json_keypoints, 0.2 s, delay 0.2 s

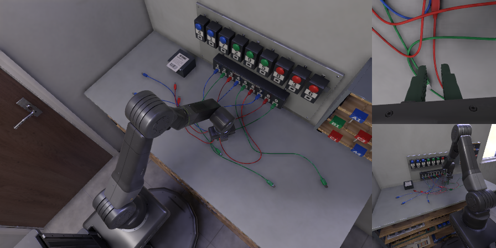R 577 -87 81, 5 7 -100, 83 -56 0, 20. Base. Camera 229 -345 1145, 25 37 -90, 66 -74 -12
{"arm": {"points": [571.1, -95.5, 200.1, 560.2, -75.9, 80.6, 593.3, -98.2, 80.6]}, "base": [0.0, 0.0, 0.000]}

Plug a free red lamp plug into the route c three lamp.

{"arm": {"points": [570.5, -95.2, 147.1, 559.8, -75.7, 27.5, 592.9, -98.0, 27.5]}}
